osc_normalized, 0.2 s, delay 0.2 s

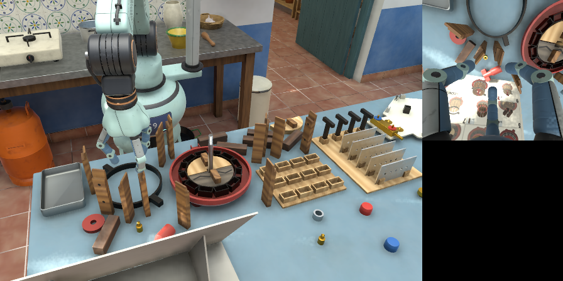R 516 -131 204, -5 2 -100, 33 94 1, 54, tips 0 -41 147, 28 16 147, -28 16 147. Base. Camera 1129 -180 687, -75 29 -59, 36 93 1

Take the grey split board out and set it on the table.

[-0.048, 0.352, 0.012, 0.000, 0.066, 0.146, 0.42, 0.000, 0.000, 0.000, 0.000, -0.003, 0.000, 0.000, 0.000, 0.000, 0.000, 0.000, 0.000]
